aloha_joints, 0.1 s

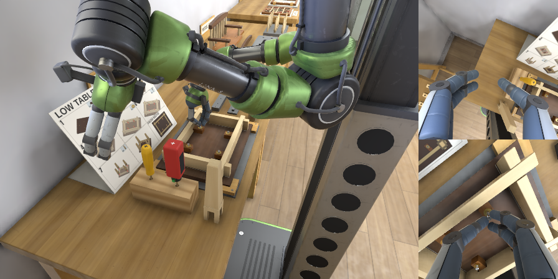R joints -2 -15 91 33 -61 109, 366 -174 835, -6 -10 -99, -50 -86 11, 0, tips 0 -8 146, 12 11 148, -12 6 146. L joints 41 -19 139 47 -111 81, 350 333 1121, 34 13 -93, 31 -95 -2, 33, tips 0 26 145, 12 -25 146, -12 -25 146. Torso joints 816. Base. Camera 56 622 1413, 26 -75 -61, -95 -33 0
[0.712, -0.335, 2.432, 0.820, -1.931, 1.409, 0.26, 0.000, 0.026, 0.145, 0.012, -0.025, 0.146, -0.012, -0.025, 0.146, -0.029, -0.257, 1.580, 0.570, -1.065, 1.907, 0.00, 0.000, -0.008, 0.146, 0.012, 0.011, 0.148, -0.012, 0.006, 0.146, 0.816, 0.000, 0.000, 0.000]

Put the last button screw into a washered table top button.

[0.713, -0.335, 2.433, 0.820, -1.931, 1.409, 0.26, 0.000, 0.025, 0.145, 0.012, -0.024, 0.146, -0.012, -0.024, 0.146, -0.023, -0.250, 1.560, 0.580, -1.065, 1.896, 0.00, 0.000, -0.004, 0.144, 0.012, 0.005, 0.145, -0.012, 0.006, 0.146, 0.816, 0.000, 0.000, 0.000]
